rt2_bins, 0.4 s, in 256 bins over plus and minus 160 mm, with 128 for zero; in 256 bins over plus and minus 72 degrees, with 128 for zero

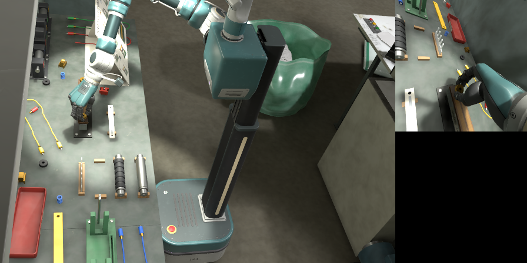R 543 -4 98, 0 -1 -100, 69 72 -1, 17, tips 16 30 124, 24 61 125, 6 64 126, -10 42 56, -22 42 51. Base. Camera 574 1259 1389, -25 -65 -72, -97 18 18

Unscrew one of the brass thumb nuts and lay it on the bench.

0 128 129 137 128 128 128 250 128 128 128 128 128 128 128 128 128 128 128 128 128 128 128 128 128 128
